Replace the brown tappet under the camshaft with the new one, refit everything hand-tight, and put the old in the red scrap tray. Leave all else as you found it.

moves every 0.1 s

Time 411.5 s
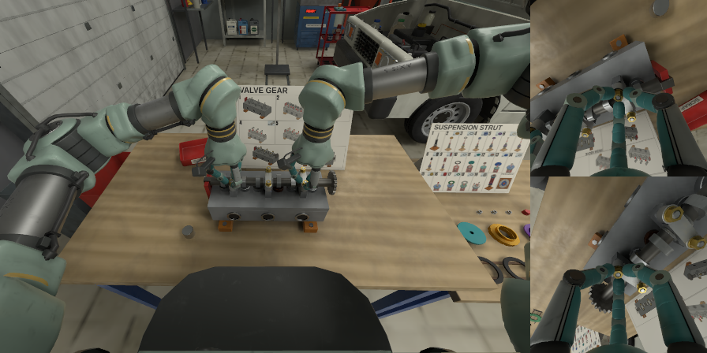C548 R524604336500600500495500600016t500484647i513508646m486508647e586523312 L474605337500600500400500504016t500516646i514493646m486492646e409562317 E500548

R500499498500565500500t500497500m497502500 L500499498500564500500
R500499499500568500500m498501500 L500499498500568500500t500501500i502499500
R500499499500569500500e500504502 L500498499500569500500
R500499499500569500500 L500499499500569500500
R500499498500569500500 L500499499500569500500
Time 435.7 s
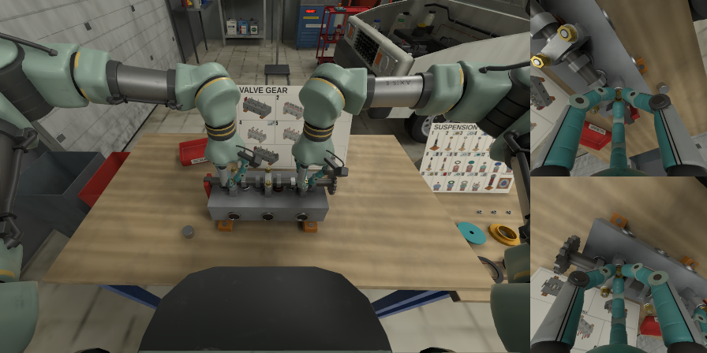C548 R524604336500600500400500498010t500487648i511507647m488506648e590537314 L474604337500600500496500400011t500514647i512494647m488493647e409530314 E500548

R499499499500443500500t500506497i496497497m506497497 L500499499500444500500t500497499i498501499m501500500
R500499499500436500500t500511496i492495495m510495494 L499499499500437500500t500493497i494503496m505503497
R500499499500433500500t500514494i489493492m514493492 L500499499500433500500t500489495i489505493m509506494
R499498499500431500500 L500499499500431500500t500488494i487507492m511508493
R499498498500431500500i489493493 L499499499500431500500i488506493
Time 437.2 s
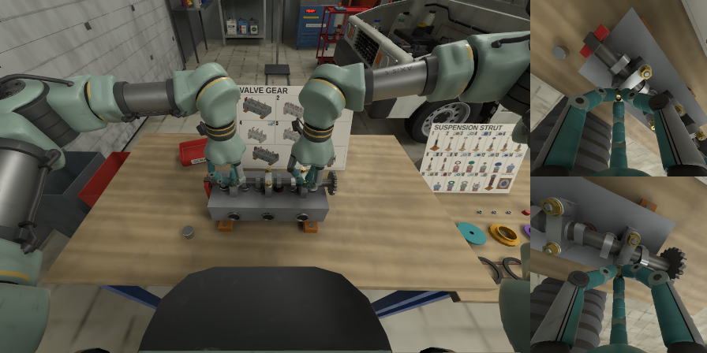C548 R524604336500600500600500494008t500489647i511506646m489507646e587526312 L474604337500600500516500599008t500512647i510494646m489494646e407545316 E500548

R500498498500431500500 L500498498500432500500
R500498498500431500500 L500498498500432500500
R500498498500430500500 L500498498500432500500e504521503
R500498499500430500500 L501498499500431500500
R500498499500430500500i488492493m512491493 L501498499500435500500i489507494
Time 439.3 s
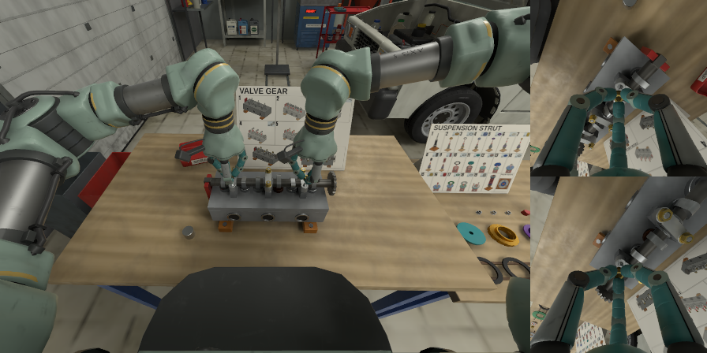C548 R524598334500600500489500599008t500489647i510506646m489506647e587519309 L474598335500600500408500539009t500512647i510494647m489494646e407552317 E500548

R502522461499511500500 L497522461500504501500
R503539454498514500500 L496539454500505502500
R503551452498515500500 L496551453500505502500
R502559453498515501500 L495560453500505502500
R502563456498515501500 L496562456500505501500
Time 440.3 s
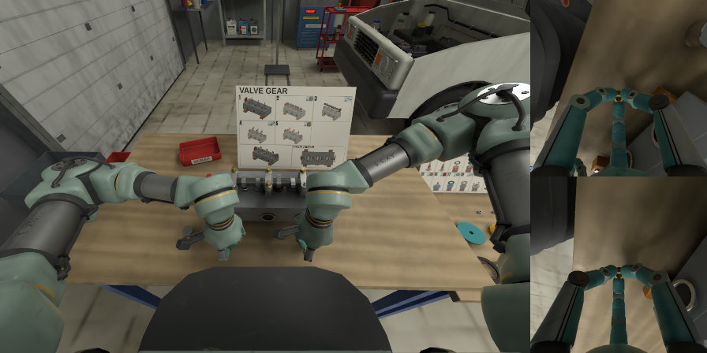C548 R526638303499600496526504597008t500489647i510506646m489506647e587547317 L471638304496600501414496550009t500512647i511494647m489494646e404581312 E500548

R500516497e498513502 L500516496
R501510498t500510496i487493493e498508501 L500509498
Re501504500
R500500499501500500500
L499500499
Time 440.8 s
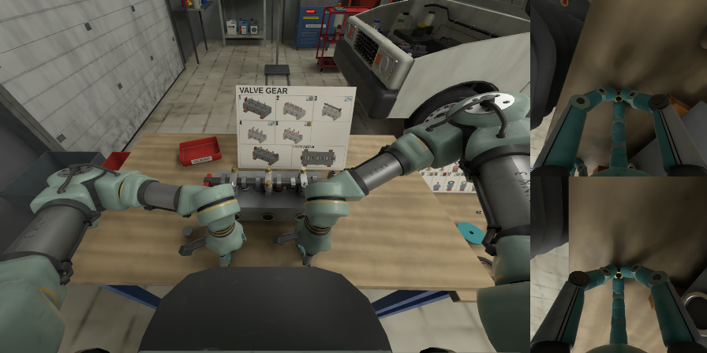C548 R526642303499600496527505596008t500489647i510506646m489506646e587550318 L471642304496600501414496551009t500512647i510494647m489494646e404584311 E500548

Lt500492496i492506495m509504495
Rt500508496i491495495m509493495 Lt500494497i495504497m506503497
R500499499500499500500t500503499i497498499m503498499 Lt500498499i498501499m502501499
Rt500499500i501500500m499500500 L500499500500499500500t500501500i501500500m499500500
R500499499500498500500t500498500i502501500m498501500 Lt500502500i502499500m498499500
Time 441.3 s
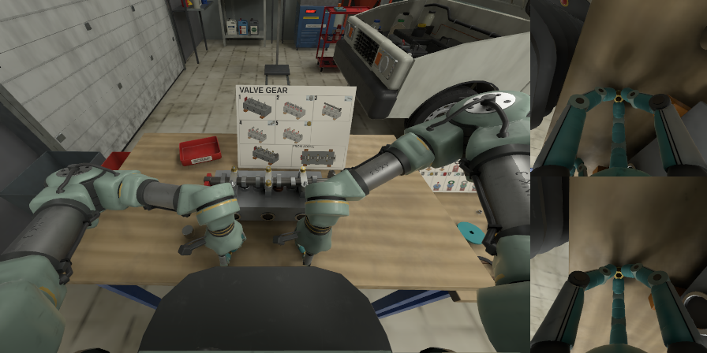C548 R526642303499600496526504596011t500487648i511507647m488507647e587550318 L471642304496600501414496550011t500513647i511494647m488493646e404583311 E500548

R500497499t500497499i503502499m497501499 L500497499500498500500t500503500i503499500m497499500
R500491499t500496500i503502500m497502500 L500490499t500504500i504498500m496498500
R500482499500501500500t500493500i506503500m494503500 L500482499500501500500t500506500i505497500m495497500
R500475499500507500500i504502500m497502500 L501474499500508500500m498498501
R500471499500516499500t500497499 L501469499500518500500
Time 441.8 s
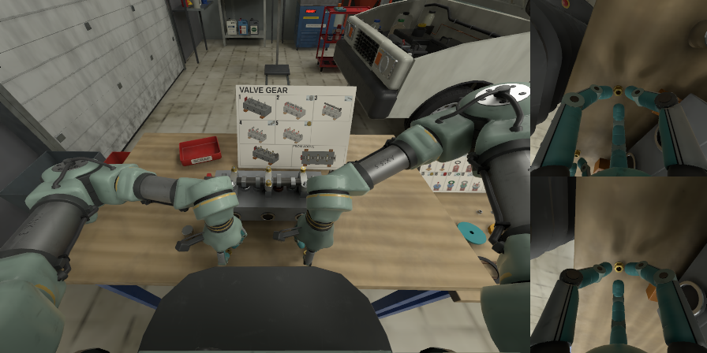C548 R526636303499600496529504596023t500480647i517510646m483509647e587546317 L471636304496600501416496553023t500520647i517491647m483490646e404580312 E500548

R500469501500531499500 L501467501499535500500
R500469502500545498500 L500467503498549500500
R500469505500555498500 L500468505498559500500
R500470506500559497500 L500469506498562500500m499500500
R499470508500561498500 L501469508498564500500
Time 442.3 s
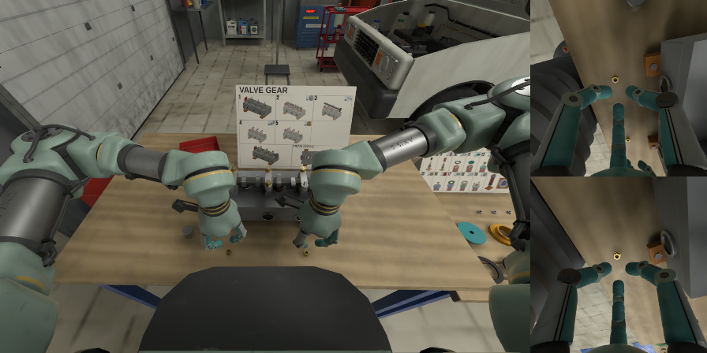C548 R526623305499600497585502553024t500480647i517510646m483510647e592542315 L471622306497600501477498597024t500520647i517490647m483490647e404564315 E500548

R499471509500561498500 L501469510498564500500
R500471511500561498500 L501470512498564500500
R500473513500561498500 L501471514498564500500
R499474516500561498500e501494498 L501473516498564500500
R499475518500561498500 L501474518498564500500
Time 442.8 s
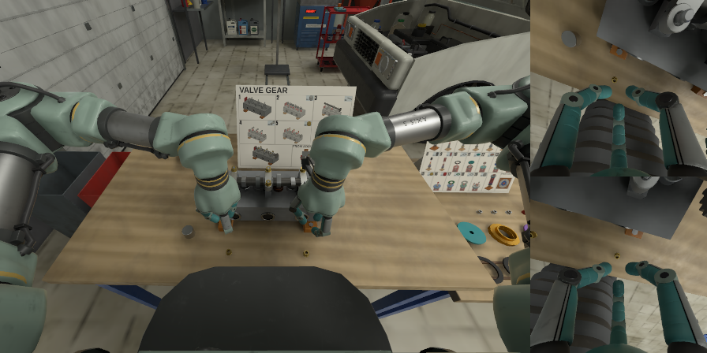C548 R525612311499600497593500464024t500480647i517510646m483510647e595541313 L472610312498600500567501575024t500520647i517490647m482490647e404546315 E500548

R499476520501561498500 L501475520499564500500
R499479521501561498500 L501476521499565500500
R499481522501561498500 L501478522499565500500
R498482524501561499500 L502479523499565500500
R499484525501561499500 L502482525499564500500
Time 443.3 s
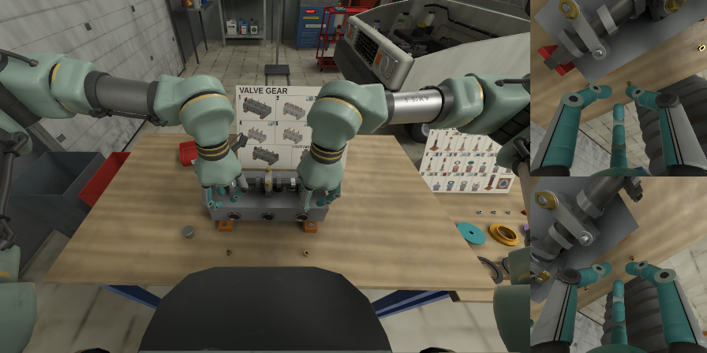C548 R525603321500600499528499404024t500480647i517510646m483510647e595540313 L472601322498600500599502488024t500520647i517490647m482490647e404532313 E500548

R499485526500561499500 L502483526499564499500
R499487527500561499500 L502486527499564499500
R498489527501561499500 L502487528499565499500
R498491528501561499500 L502490529500565500500
R499493528501561499500 L501491529500565500500
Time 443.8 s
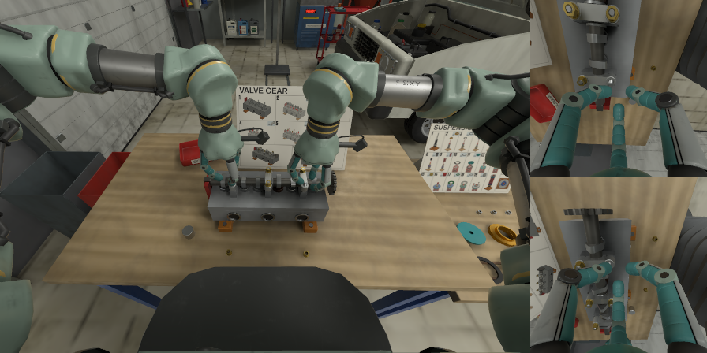C548 R524599334500600499440499420024t500480647i517510646m483510647e592541314 L473596335499600500546500411024t500520647i517490647m482490647e407525312 E500548

R499494529501561500500 L502494529500565500500
R499497529501560500500 L502497530500564499500
R499499529501556500500 L502502529500560499500
R499502527501548499500 L502508527500553500500
R499507521501533499500 L501515520501537500500
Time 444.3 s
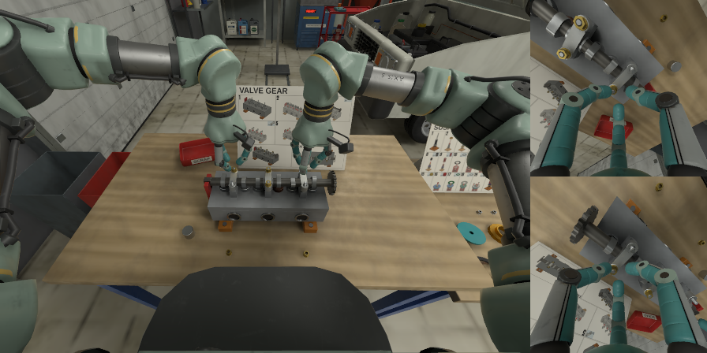C548 R524598346500600500400500490024t500480647i517510646m483510647e588545317 L474597347500600500461500408024t500520647i517490647m482490647e413524313 E500548

R499512514501519500500 L501519513501522500500
R500516506 L500521505
R500516502 L500518501
R500511499 L500512499
hold
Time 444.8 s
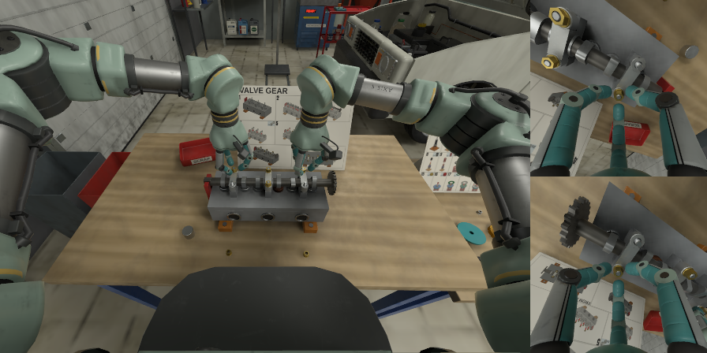C548 R524605349500600500400500501024t500480647i517510646m483510647e587550317 L474605350500600500449500414024t500520647i517490647m482490647e414529315 E500548

hold
hold
R500499499500498500500t500504500i497498500m504498500 L500499498500498500500t500495500i496502500m505502500
R500499499500495500500t500505500 L500499498500496500500t500494500i495503500m505503500
R500499499500494500500t500505500i496498500m504498500 L500499498500494500500t500494500m505503500
R500498499500493500500t500505500i496498500m504498500 L500498499500493500500t500494500i495503500m505503500
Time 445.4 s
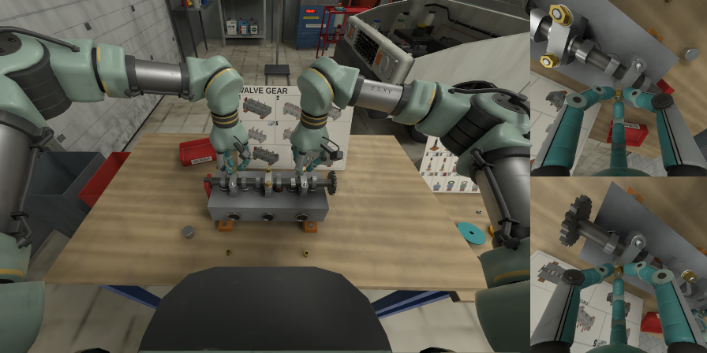C548 R524605349500600500400500497016t500484647i515508646m486508647e587550317 L474605350500600500453500412014t500515647i513492647m487492647e414530316 E500548

R500498499500490500500t500505500i496498500m504498500 L500498499500490500500t500494500i495503500m505503500
R500499499500485500500t500505500i496498500m504498500 L500498499500485500500t500499499i495503499m506503499
R500499498500476500500t500500499i496498501m501500500 L500499499500476500500t500495497i495503497m506503497
R500499498500467500500t500504498i496498498m505497497 L500499499500466500500t500488493i487507491m514508491
R499499499500454499500t500511495i489493493m514493492 L500499499500454500500t500482490i479510486m520513485
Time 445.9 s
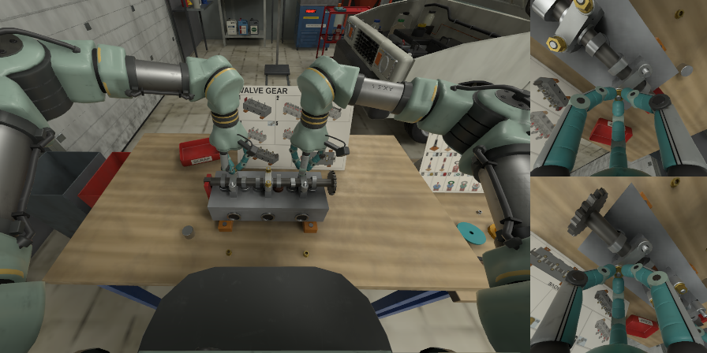C548 R524605349500600500405500470010t500487647i511507647m488506647e587548317 L474605350500600500479500402009t500513647i511495647m490494647e414530316 E500548

R499499499500444500500t500517491i482488486m521489486 L500498499500444499500t500481489i478511485m521513484
R499498499500437500500t500518490i481488486m522488485 L500498499501437499500t500482490
R500498498500435500500 L500498498501435500500i479511486m520513485
R500498498500435500500 L500498499500434500500
R500498498500435500500 L500498499500434500500
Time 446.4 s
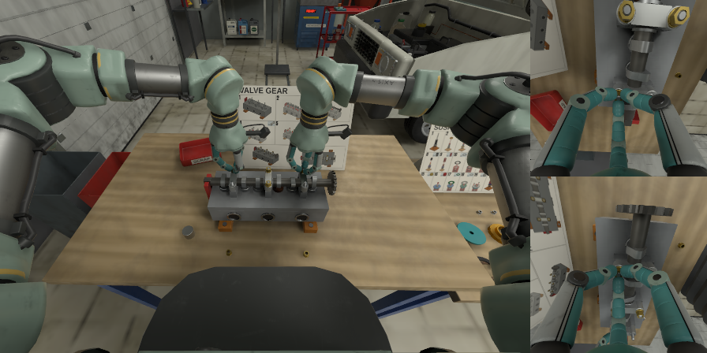C548 R524605349500600500464500407007t500489646i510506646m490506646e587543317 L474605350500600500564500423007t500512646i510495646m490494647e413532316 E500548

R500498498500435500500 L500498499500434500500
R500498498500434500500 L500498498500434500500
R500498498500434500500 L500498499500434500500
R500498498500434500500 L500498499500434500500
R500498498500435500500 L500498499500434500500
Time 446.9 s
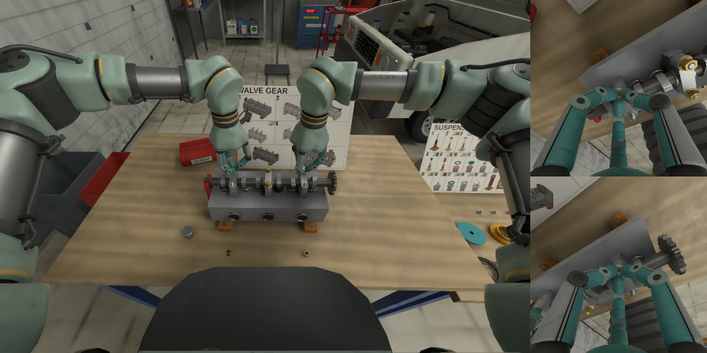C548 R524605349500600500558500419007t500488646i510506646m490506646e586538316 L474605350500600500599500511007t500512646i510495646m490494647e413535316 E500548

R500498498500435500500 L500498499501434500500e499513502
R500498498500435500500 L500498498501434500500
R500498499500434500500 L500498498500434500500
R500498499500434500500 L500498498500434500500
R500498499500434500500 L500498499500433500500
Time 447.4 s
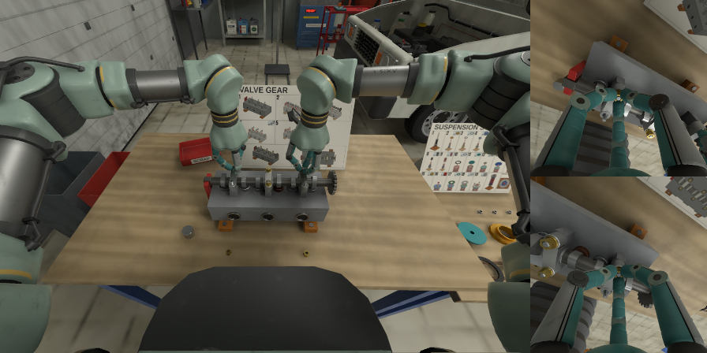C548 R524604349500600500600500503007t500489646i510506646m490506646e585534315 L474605350500600500545500589007t500511646i510494646m490494647e412540317 E500548

R500498498500435500500 L500498498500434500500
R500498498500435500500 L500498499500434500500
R500498499500435500500 L500498499500434500500
R500498499500434500500 L500498499500434500500
R500498499500434500500 L500497498500434500500
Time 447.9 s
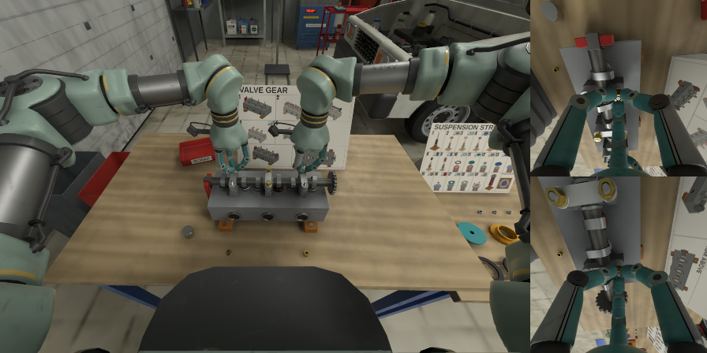C548 R524604349500600500553500585007t500489646i510506646m490506646e584530315 L474605350500600500450500587007t500511646i510494646m490494647e411544318 E500548

R500498499500434500500 L500498498500434500500
R500498499500434500500 L500498499500434500500
R500498498500438500500 L500498499500434500500m520514485
R500498498501456500500 L500498499500434500500e503518502
Ri481488486m520488487 L500498499500437500500
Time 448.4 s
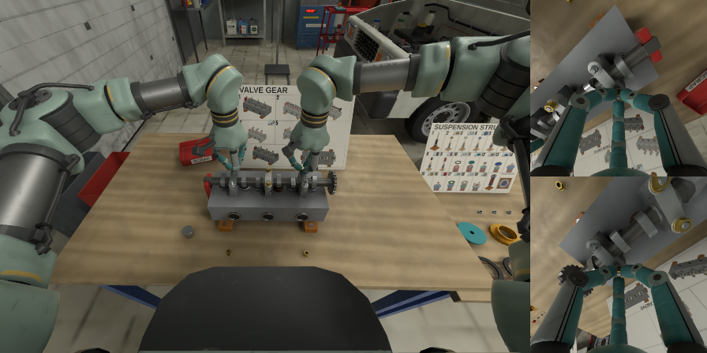C548 R524604349500600500464500593007t500489646i510506646m490506646e583528315 L474604350500600500400500506007t500511646i510494646m490494647e411550318 E500548

R500498499500493500500 L500498499500456500500
L500498499500477500500
hold
hold
hold
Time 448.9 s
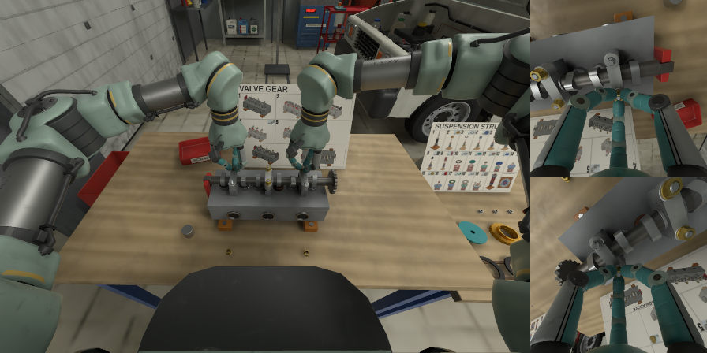C548 R524603349500600500459500591007t500489646i510506646m490506646e583527314 L474603350500600500406500467007t500511646i510494646m490494647e412552319 E500548

R500498499500503500500t500513493i485491490m515490490 L500498499500503500500t500487493i484509490m516511489
R500498499500507500500t500504498i495497497m505497497 L500498499500507500500t500496498i494503497m506504497
R499498498500516500500t500499500i501500500m499500500 L500498499501516500500t500501500i501500500m499500500
R499498498501526500500t500498500i501501500m498501500 L500498499501526500500t500502500i502499500m498499500
R500498498501542500500t500497500i502502500m497501500 L500498499500542500500t500503500i503499500m498498500
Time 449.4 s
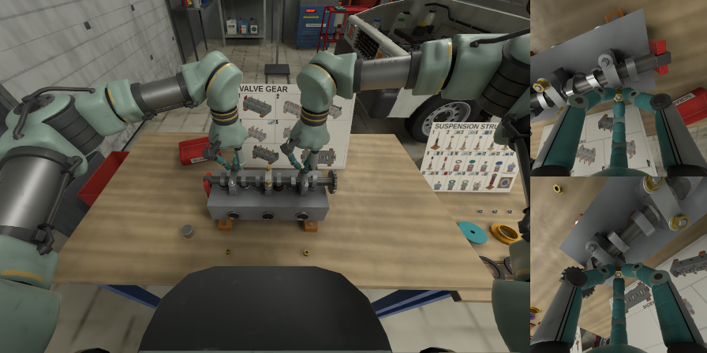C548 R524603349500600500479500598012t500486647i512506646m488508647e583528315 L474603350500600501401500488012t500514647i512493647m488494647e411551318 E500548

R500499499500556500500t500496500i503503500m497501500 L500499498500556500500t500503499i503498499m497497499
R500499499500565500500t500496500i504503500m496502500 L500499498500565500500t500504500i504498500m496497500
R500499499500568500500 L499499498500568500500t500503500m497498500
R500499498500569500500m498501500 L499498499500569500500
R500499498500569500500 L500498499500569500500
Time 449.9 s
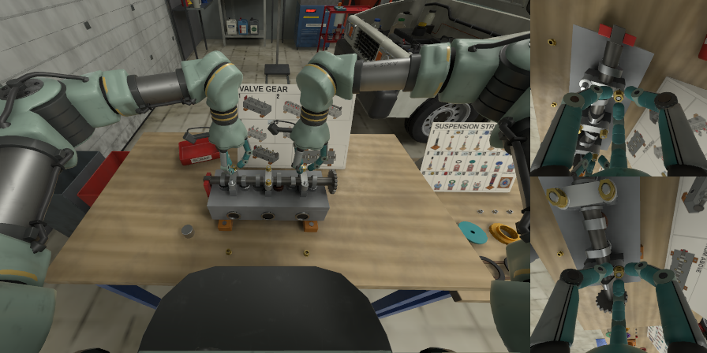C548 R524603349500600500569500572021t500482647i516509646m484509647e584530315 L474603350500600500434500575021t500518647i516491647m484491647e411545318 E500548

R500499499501569500500 L500498499500569500500
R500499499501569500500 L500499498500569500500
R501499499501569500500 L500499499501569500500
R500499498500569501500 L500499498501569500500
R500498498500569501500 L500498499501569500500
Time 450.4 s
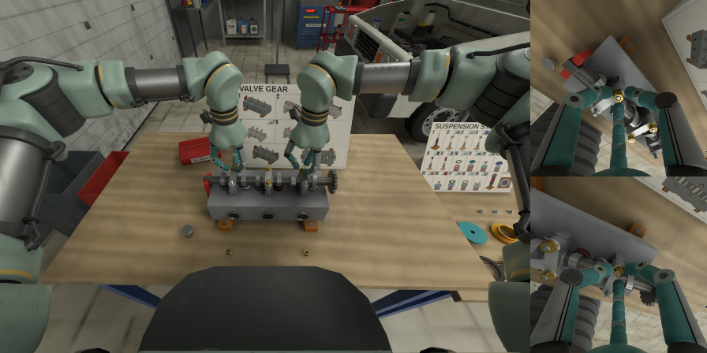C548 R524603349500600500597500477021t500482647i516509646m484509647e585533315 L474603350500600500531499595021t500519647i516491647m484491647e412539317 E500548

R500499498500570500500 L500498498500569500500
R500499499500570500500 L500499499500569500500
R500499499500569500500 L500499499500569500500
R500499499501569500500 L500499499500570500500
R500499498500569500500 L500498499500570500500
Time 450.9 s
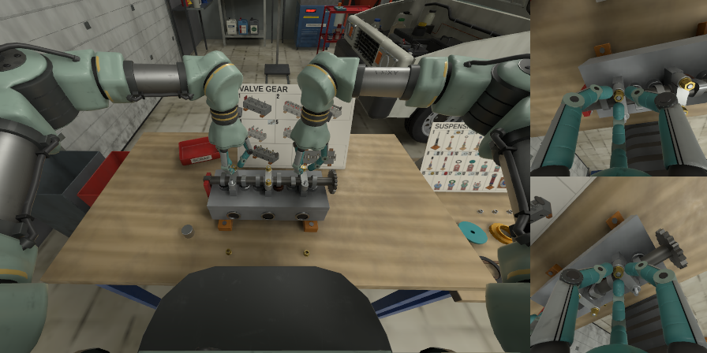C548 R524603349500600500530500405021t500482647i516509646m484509647e586537316 L474603350500600500598500521021t500519647i516491647m484491647e412535316 E500548

R499498498500569500500 L500498498500569500500
R500499499500569500500 L500499498500569500500
R500499499500569500500 L500499499501569500500
R500499499500570500500 L500499499500569500500
R500499499500570500500 L500499499500569500500
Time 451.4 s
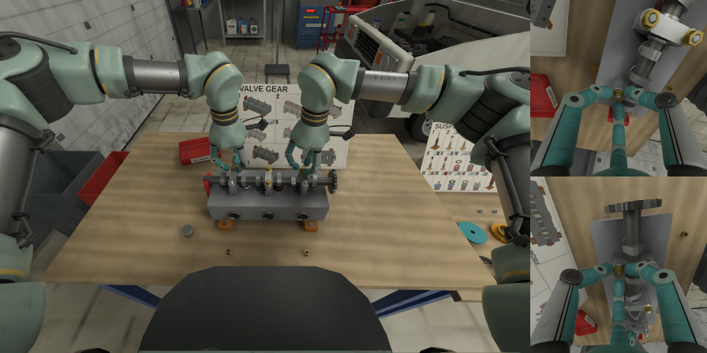C548 R524603349500600500433500426021t500482647i516509646m484509647e587541317 L474603350500600500568500427021t500519647i516491647m484491647e413531316 E500548

R500498499500569500500 L500498499500569500500
R500499499500569500500 L499499499500569500500
R500499498500565500500 L499498499501566500500
R500499498500546500500 L499499498500546500500
R500499499500524500500 L500498498500524500500
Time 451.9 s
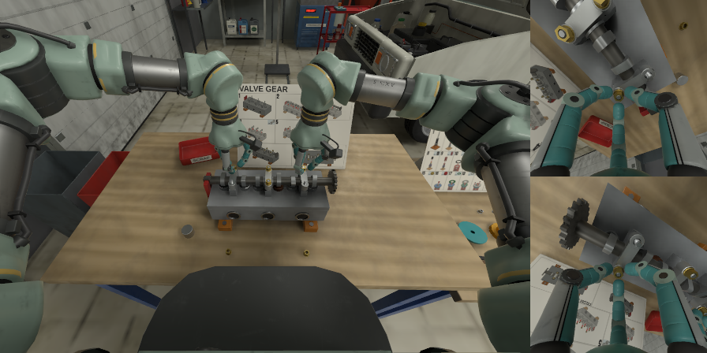C548 R524603349500600500400500507021t500482647i516509646m484509647e587547317 L474603350500600500485500401021t500519647i516491647m484491647e414529315 E500548

R500499499
hold
L500499499
Rt500505500i497498501m504498500 L500499499500500500500t500496500i496502500m504502500
R499499499501503500500m505497500 L500500499500503500500t500495500
R499499499501505500500t500505500i496498500 L500501499500504500500t500495500i495503500m505503500
